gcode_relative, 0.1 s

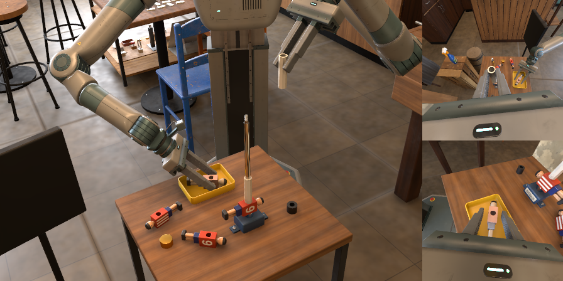R 516 -120 30, 5 69 -72, 100 -8 0, 52. L 601 79 453, 46 -57 -68, -78 -63 0, 20. Base. Camera 1607 -67 978, -81 -3 -59, 1 100 -6

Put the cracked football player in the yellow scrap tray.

T1 G91 G1 X0.2 Y-9.7 Z10.0 A-0.5 B0.6 C-0.8 S52.3
T2 G91 G1 X0.0 Y0.0 Z0.0 A0.0 B0.0 C0.0 S0.0
